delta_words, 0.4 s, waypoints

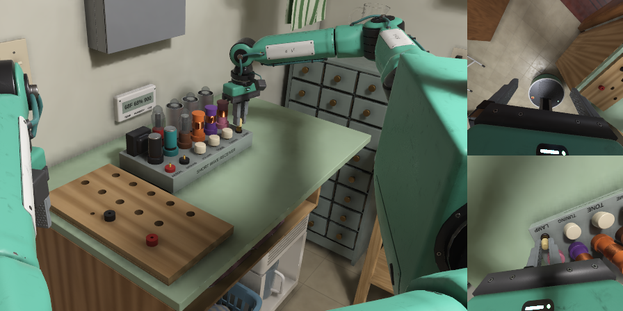R 55 583 1270, 1 100 -1, -74 0 -67, 15. L -249 407 460, 0 100 0, 14 0 99, 110. Base. Camera 1572, 3 49 87, 100 -6 0

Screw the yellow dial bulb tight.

R down 1 tipaway 1 cw 48 close 5 L right 0
